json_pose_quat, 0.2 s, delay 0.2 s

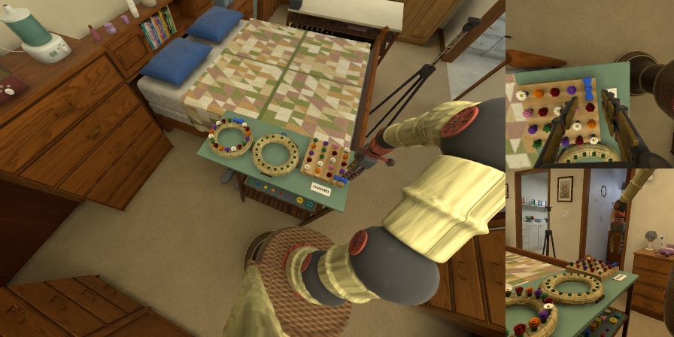R 516 -167 954, -1 1 -100, -98 20 1, 50. Base. Camera 38 205 1718, 43 12 -89, 26 -97 0
{"arm": {"position": [0.516, -0.167, 0.954], "rotation": [0.001, 0.633, -0.774, -0.008], "gripper": 0.050}, "base": [0.000, 0.000, 0.000]}

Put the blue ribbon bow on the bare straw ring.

{"arm": {"position": [0.518, -0.172, 0.948], "rotation": [0.003, 0.650, -0.760, -0.005]}}
